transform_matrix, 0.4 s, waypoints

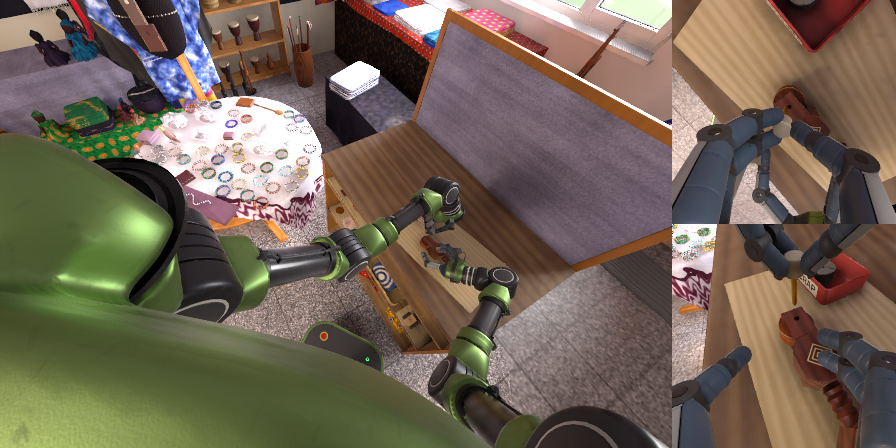R 556 -158 71, 60 56 -57, 69 -72 2, 62, tips 0 -40 145, 12 39 147, -12 39 146. L 613 -125 123, -1 4 -100, 31 -95 -5, 4, tips 0 13 144, 12 -9 146, -12 -9 145. Base. Camera 93 27 890, 44 21 -87, 43 -90 0
right matrix: 0.397 0.693 0.602 0.556 0.405 -0.721 0.562 -0.158 0.824 0.021 -0.567 0.071; gripper: 0.062; thumb: 0.000 -0.040 0.145; index: 0.012 0.039 0.147; middle: -0.012 0.039 0.146
left matrix: 0.950 0.313 -0.012 0.613 0.313 -0.949 0.045 -0.125 0.003 -0.046 -0.999 0.123; gripper: 0.004; thumb: 0.000 0.013 0.144; index: 0.012 -0.009 0.146; middle: -0.012 -0.009 0.145
base: 0.000 0.000 0.000

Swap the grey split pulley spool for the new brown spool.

right matrix: 0.414 0.692 0.591 0.555 0.399 -0.722 0.566 -0.158 0.818 0.001 -0.575 0.066; middle: -0.012 0.039 0.147
left matrix: 0.948 0.317 -0.014 0.610 0.317 -0.947 0.047 -0.133 0.002 -0.050 -0.999 0.118; gripper: 0.000; thumb: 0.000 -0.012 0.131; index: 0.012 0.017 0.131; middle: -0.012 0.014 0.134
